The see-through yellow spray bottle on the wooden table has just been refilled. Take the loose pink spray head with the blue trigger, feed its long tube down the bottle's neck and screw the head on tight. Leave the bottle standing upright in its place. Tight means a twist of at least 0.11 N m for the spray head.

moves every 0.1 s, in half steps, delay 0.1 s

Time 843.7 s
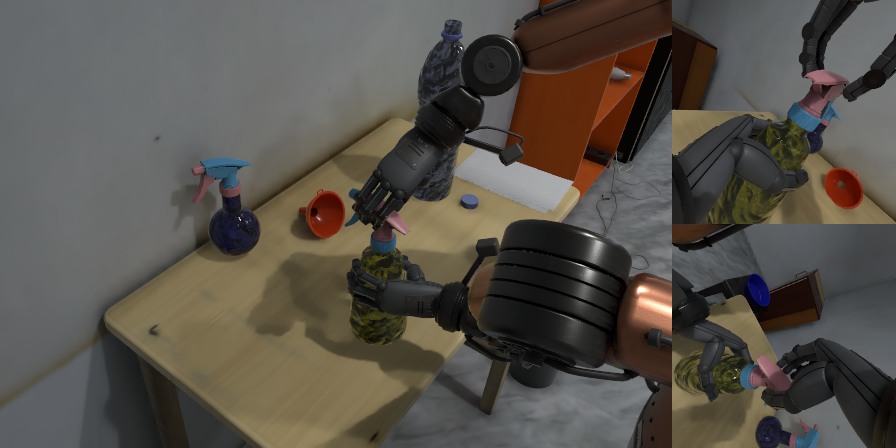C539 R519623405475594522434500424036t513515604i518564605m504564605r489565602e617554414 L517648407460517590591501541045t512488604i518432605m504429604r490424602e543584332

hold
Rt500501500i500499500m500499500r500499500
Rt500505500i500495500m500495500r500495500
Lt503462489
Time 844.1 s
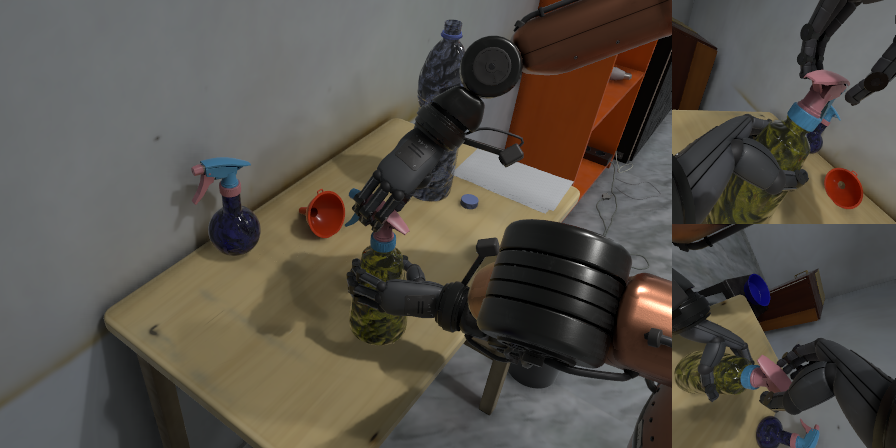C539 R519623405475594522434500424037t513514605i518564605m504564605r489565602e617554414 L517648407460517590591501541045t512488604i518432605m504429604r490424602e543584332

Rt500505500i500495500m500495500r500495500
Rt500505500i500495500m500495500r500494500
Rt500505500i500495500m500495500r500494500
Rt500505500i500495500m500495500r500494500
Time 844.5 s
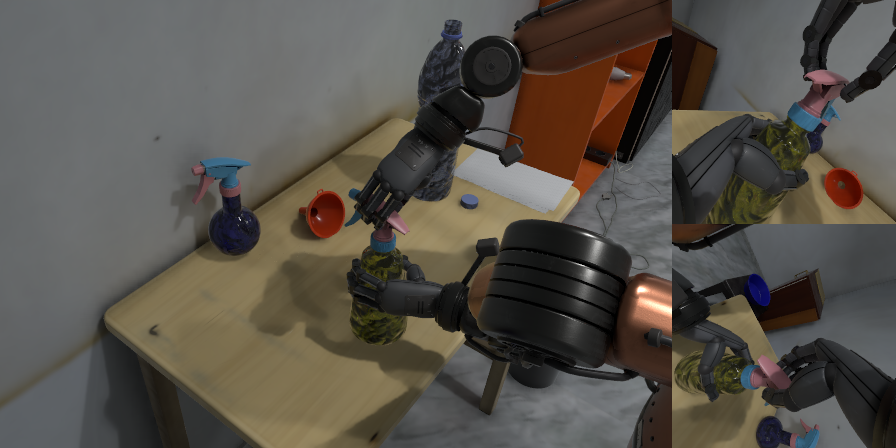C539 R519623405475594522434500425025t513520605i518557605m504557605r489558602e617554414 L517648407460517590591501541045t513488604i518432605m504429604r490424602e543584332

Rt500505500i500495500m500495500r500494500
Rt500505500i500495500m500495500r500499500
Rt499500500i500495500m500495500
Rt500503499i500499499m500500499r500498499
